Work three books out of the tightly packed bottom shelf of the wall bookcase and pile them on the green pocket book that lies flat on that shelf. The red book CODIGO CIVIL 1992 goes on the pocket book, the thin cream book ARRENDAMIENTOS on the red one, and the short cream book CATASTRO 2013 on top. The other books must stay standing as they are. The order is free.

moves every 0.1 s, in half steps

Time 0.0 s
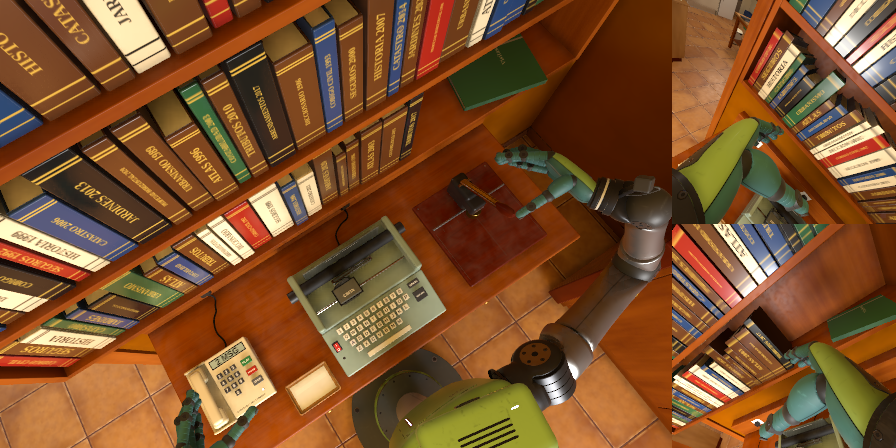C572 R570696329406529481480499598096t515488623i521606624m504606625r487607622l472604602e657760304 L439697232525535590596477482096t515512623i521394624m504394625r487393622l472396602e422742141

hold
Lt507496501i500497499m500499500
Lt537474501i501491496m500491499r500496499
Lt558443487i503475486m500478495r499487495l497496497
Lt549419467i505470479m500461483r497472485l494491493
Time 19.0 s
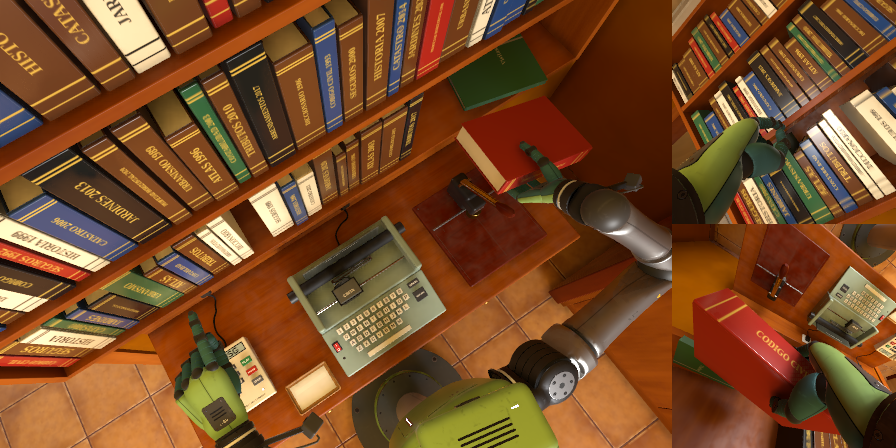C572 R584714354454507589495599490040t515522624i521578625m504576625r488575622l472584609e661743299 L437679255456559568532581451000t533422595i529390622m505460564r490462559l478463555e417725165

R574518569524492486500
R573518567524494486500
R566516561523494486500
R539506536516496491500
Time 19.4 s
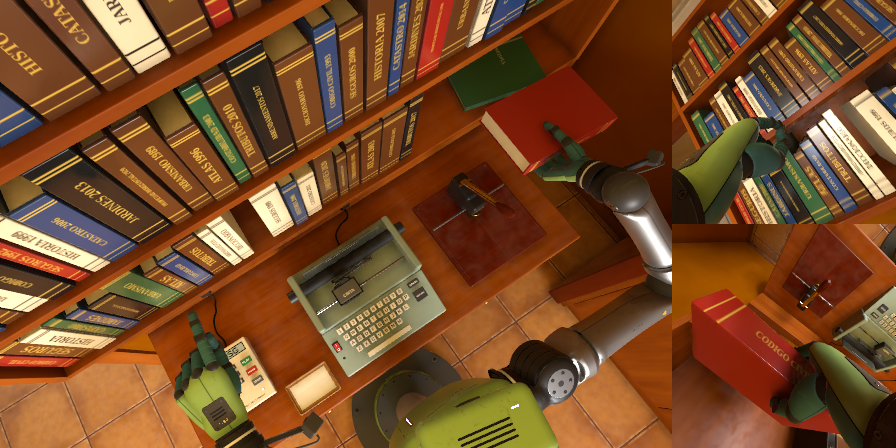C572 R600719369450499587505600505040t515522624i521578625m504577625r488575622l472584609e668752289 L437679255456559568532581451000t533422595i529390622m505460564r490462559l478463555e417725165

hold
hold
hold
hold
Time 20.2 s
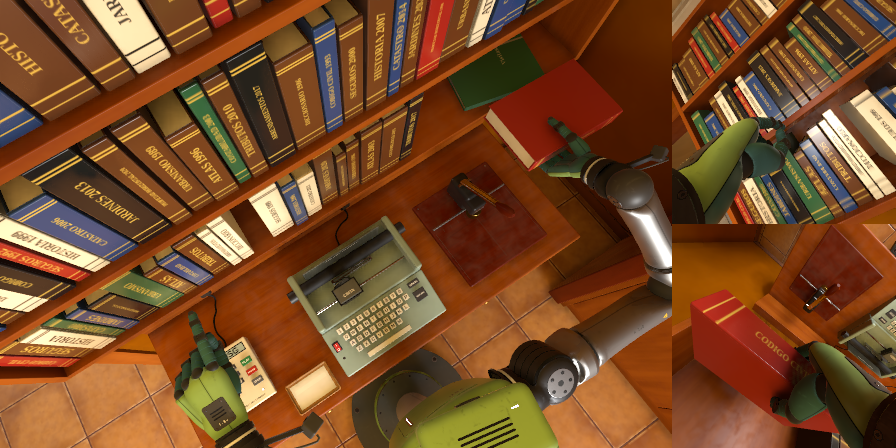C572 R602719370449497586506600507040t514522624i522578625m504577625r488575622l472584609e669752288 L437679255456559568532581451000t533422595i529390622m505460564r490462559l478463555e417725165

hold
hold
hold
R484498528502498499500
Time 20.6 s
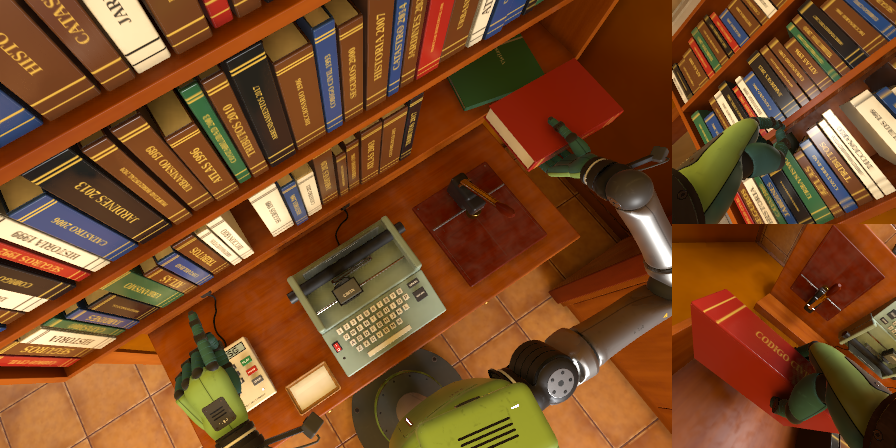C572 R601719370449497586507599508040t515522624i522578625m504577625r488575622l472584609e669752288 L437679255456559568532581451000t533422595i529390622m505460564r490462559l478463555e417725165

R465500557502496499500
R458504571
R460502566504496498500
R465500562504496498500
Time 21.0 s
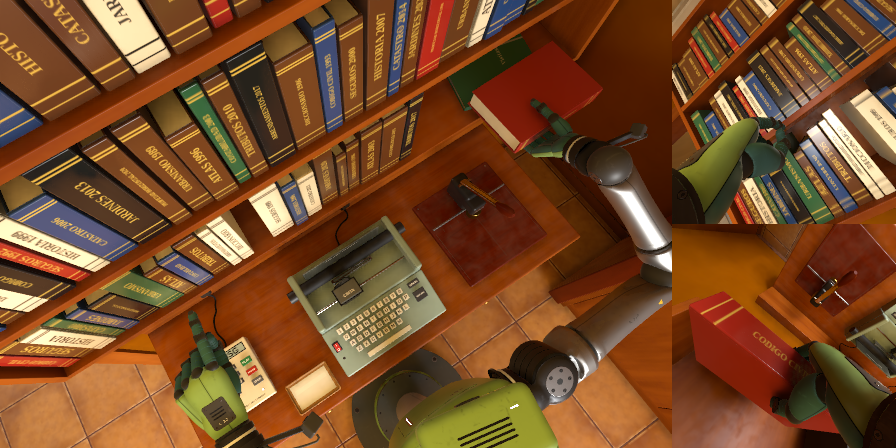C572 R593720384447497585507600507040t515522624i522578625m504576625r488575622l472584609e664747296 L437679255456559568532581451000t533422595i529390622m505460564r490462559l478463555e417725165

R467502557
R472506544
R478508531
R488510518
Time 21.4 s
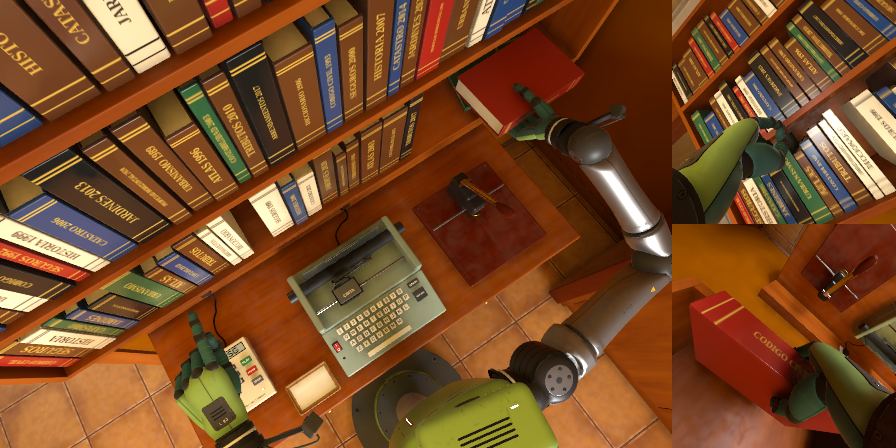C572 R587723394446497584507600507040t515522624i521578625m504577625r488575622l472584609e659745302 L437679255456559568532581451000t533422595i529390622m505460564r490462559l478463555e417725165

R496510506
R500504500t496525493i499478496
R499498498
hold
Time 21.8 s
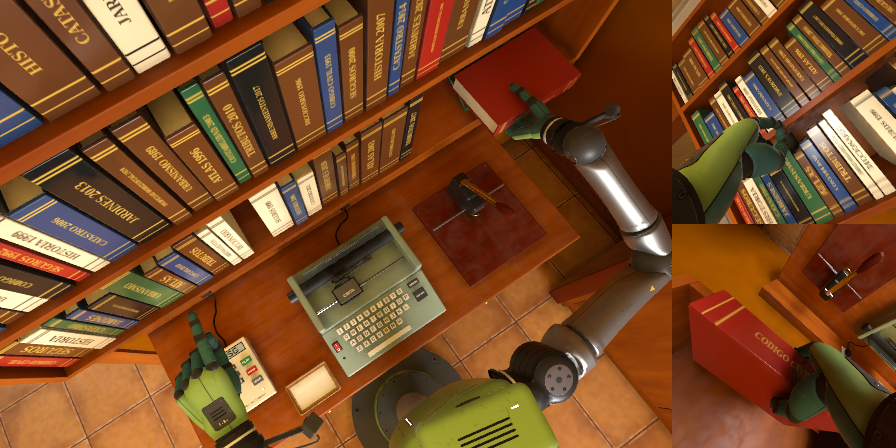C572 R586725395446497584507599508040t514522624i521578626m504577625r488575622l472584609e659745302 L437679255456559568532581451000t533422595i529390622m505460564r490462559l478463555e417725165

hold
R499500498498498501500t498519495i500484497m500490498r501496499
Rt499507499i500494500m500497500r500499500
Rt500499500i500501500m500501500r500501500
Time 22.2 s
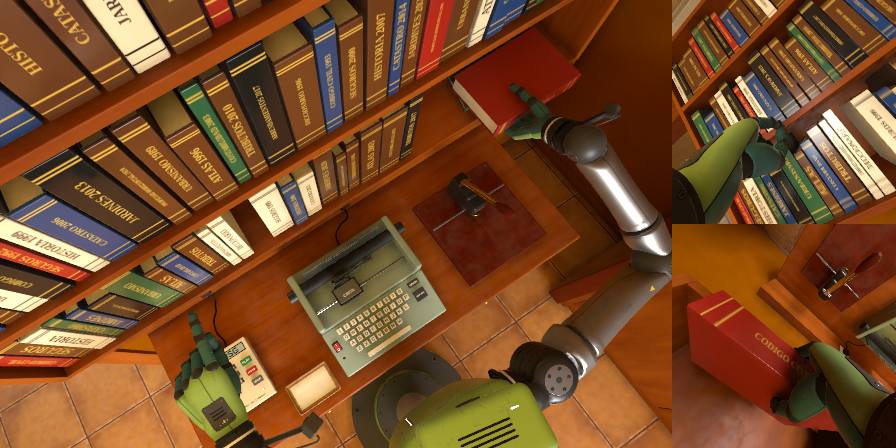C572 R587725395446498584506600507042t514521624i521578626m504577626r488576622l472584609e659745302 L437679255456559568532581451000t533422595i529390622m505460564r490462559l478463555e417725165

R499498498502500499500t500499500i500501500m500501500r500501500l500502500
Rt500498500i500501500m500501500r500501500l500503500
Rt500497500i500501500m500502500r500501500l501501500
Rt500493500i500504500m500505500r500505500l500505499
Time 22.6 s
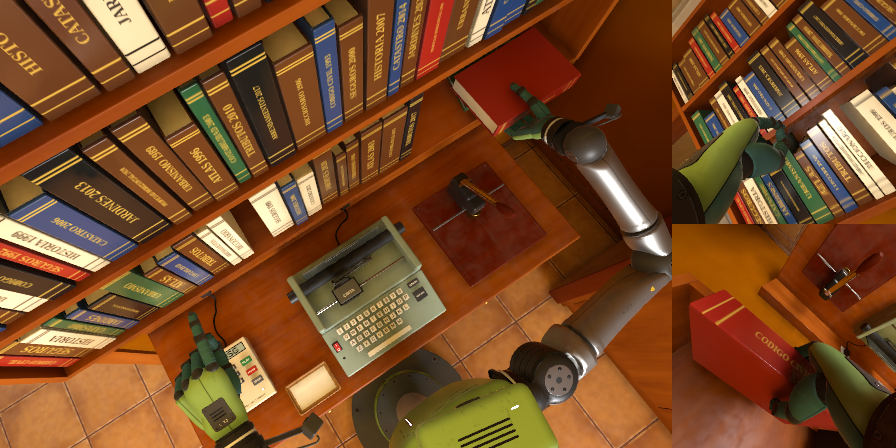C572 R586724395446497584506599508047t514518624i521582626m504580626r488579622l473586609e659745302 L436679255456559568532581451000t533422595i529390622m505460564r490462559l478463555e417725165

Rt501492500i500505499m500506499r500506499l500506499
Rm500506499r500504500
Rt501497500i499500500m500506500r500501500l500502499
R501504502r500499500
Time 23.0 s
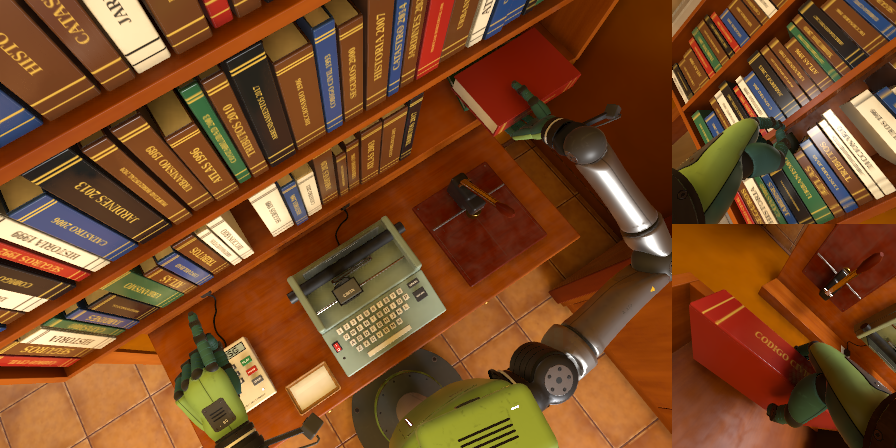C572 R586724395446497584506599508056t515512624i521584625m504582624r488584622l473592608e659745302 L436679255456559568532581451000t533422595i529390622m505460564r490462559l478463555e417725165

R501506502m500506501
R500508500m500507501l500502499
Ri500501500l500503499
Ri501501500m500508501
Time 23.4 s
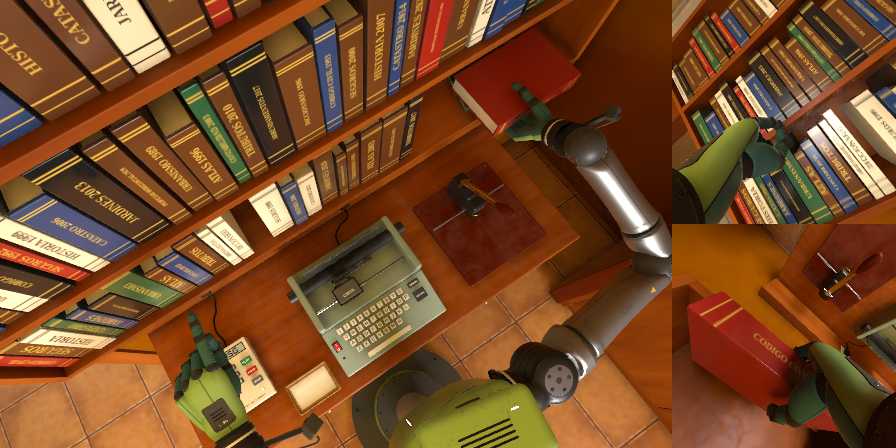C572 R587725394446497584506599508056t515511624i520583626m504582625r488583621l473591608e659745301 L437679254456559568532581451000t533422595i529390622m505460564r490462559l478463555e417725165

Rm500508501
Rm500509501l499499500
Rt500501500i500498500m500502501r500499500l500497501
R501502502t500504500m500500501l500492501
R502500499t500509499i500496499m500499500l500492501
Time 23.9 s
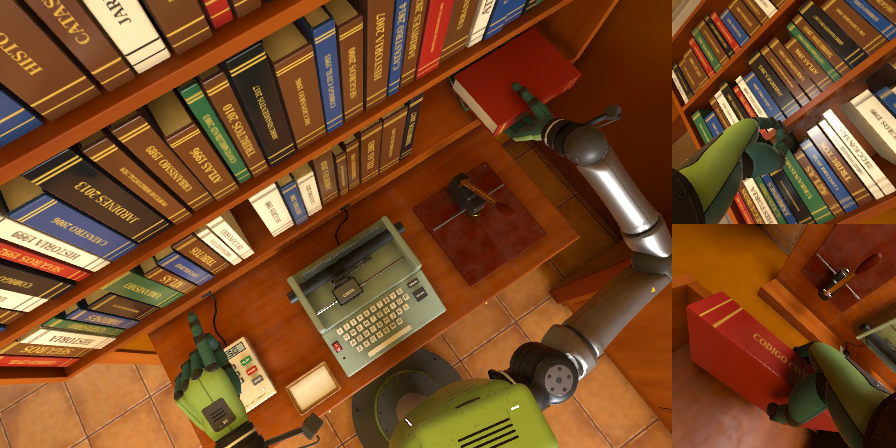C572 R587725394446497584506600507053t515514624i521582626m504581625r488582622l473586609e659745301 L436679255456559568532581451000t533422595i529390622m505460564r490462559l478463555e417725165

R505498491t501513499i500494500m500497500
R511498485t500497500i499500500m499500500
R512498482i500501500
R510500483t500492500i500501500m500501500
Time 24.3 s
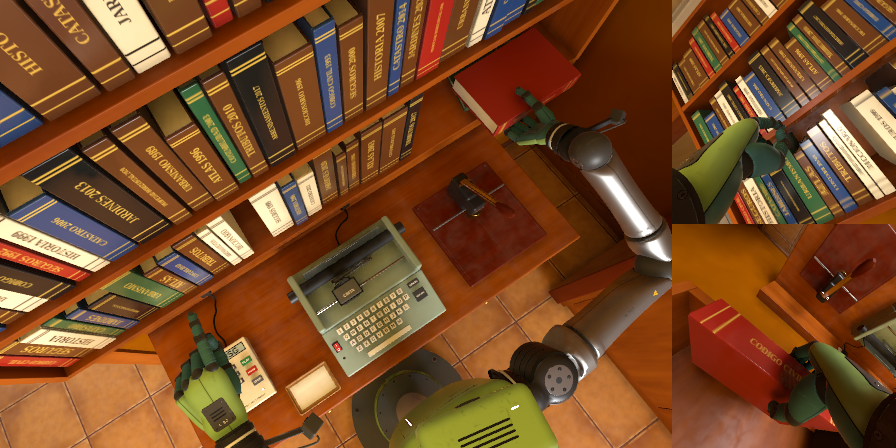C572 R589725391446497584506600508051t515514624i521580625m503581625r488582622l472583609e661746300 L437679255456559568532581451000t533422595i529390622m505460564r490462559l478463555e417725165

R506500489t500497500
hold
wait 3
R501502502
R503502501
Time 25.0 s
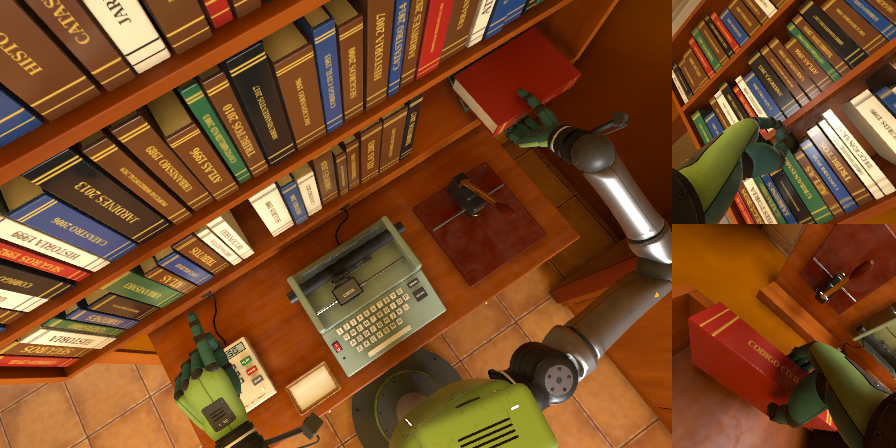C572 R589725391446497584506600508053t515512624i521581626m504581625r488582622l472583609e662747299 L436679255456559568532581451000t533422595i529390622m505460564r490462559l478463555e417725165

R503502501
hold
hold
Rt500506500i500494500m500495500r500494500l500495500
Rt500511500i500490500m500490500r500489500l500490500
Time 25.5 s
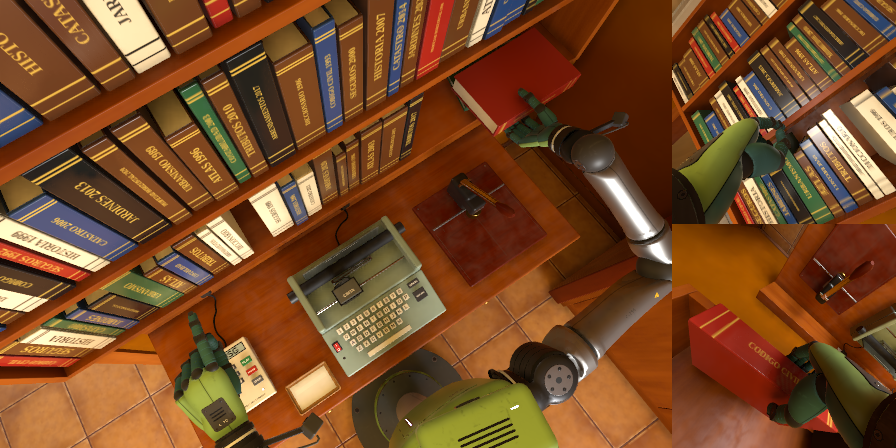C572 R590725391446497584506600508051t515513624i521579626m504580625r488581622l472582609e662747298 L436679255456559568532581451000t533422595i529390622m505460564r490462559l478463555e417725165

Rt500508500i500497500m500498500r500494500l500495500
Rt501515497i500493498m500499499l500498500
Rt502525493i500488497m500496498r500497499
Rt502526493i500485497m500493498
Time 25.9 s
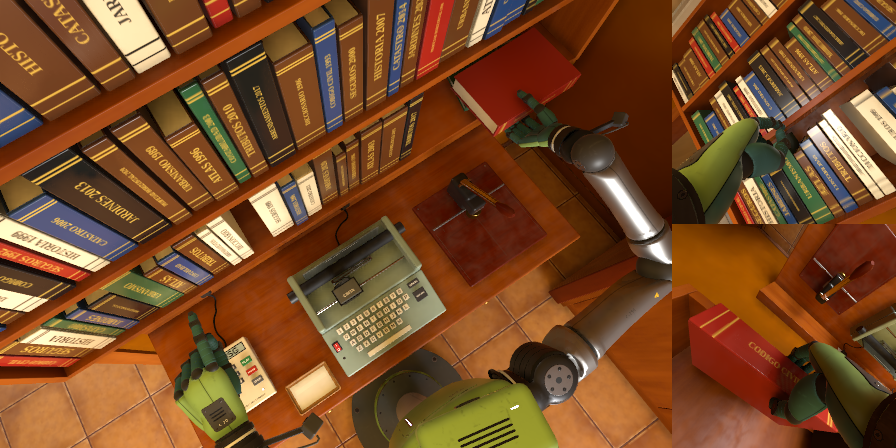C572 R590725391446497584506599508041t515521624i521577625m504577625r488575622l472576609e662747298 L436679255456559568532581451000t533422595i529390622m505460564r490462559l478463555e417725165

R497500503t502527492i499482496m500490498l500499500
R494502511r500496499l500497500
R488504518
R485504521i500482497
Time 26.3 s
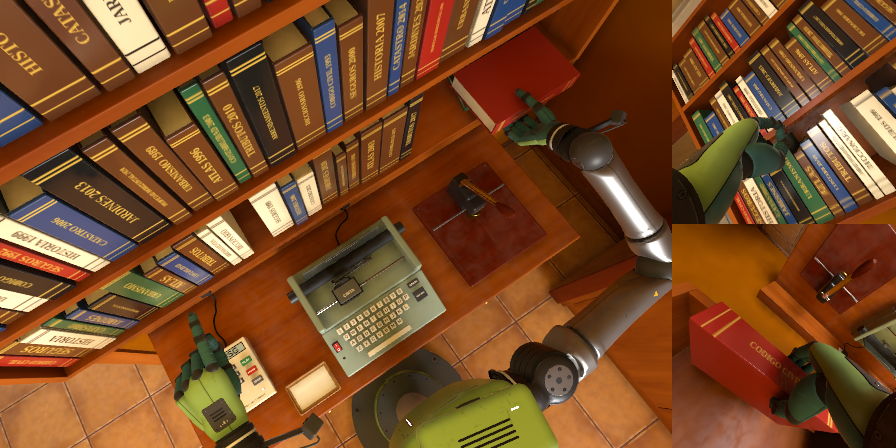C572 R589725392446497584506599508040t515521624i520576625m504575625r488574621l472574609e661746300 L437679254456559568532581451000t533422595i529390622m505460564r490462559l478463555e417725165

R488504518
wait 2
Ri500485497m501493498r500497500
Rt502526493
R500500500
hold
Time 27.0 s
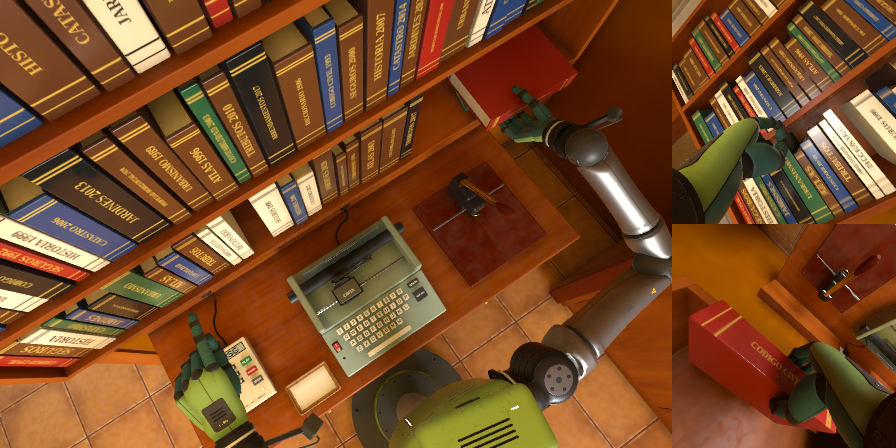C572 R587725394446497584506600508040t515520624i521576625m504575625r488574622l472573609e660746301 L436679255456559568532581451000t533422595i529390622m505460564r490462559l478463555e417725165

R499500503
hold
R500500500
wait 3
Rt501519496i499489498m500495499
Rt500505499i500497500m500498500r500499500
Rt500499500i500501500m500501500r500501500l500501500
Rt500499500i500501500m500501500r500502500l500502500
Rt500499500i500502500m500502500r500502500l500503500
Rt500498500i500502500m500502500r500503500l500503500
Rt500492500i500506500m500506500r500507500l500508500
